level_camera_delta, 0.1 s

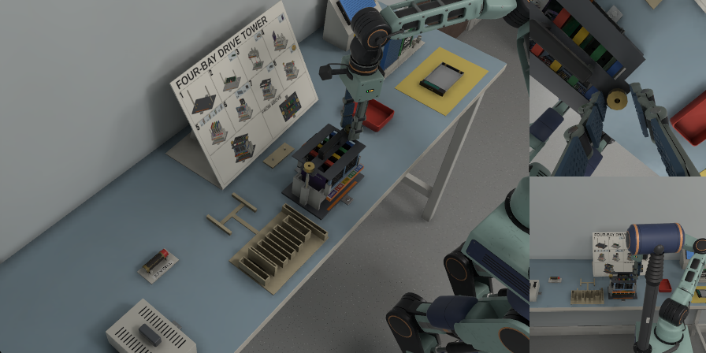R 250 1062 1062, 0 100 -1, -33 0 94, 35. Base. Camera 1212, 3 76 64, 100 -4 0

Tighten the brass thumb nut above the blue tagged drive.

R501500499500442500500 B500500500
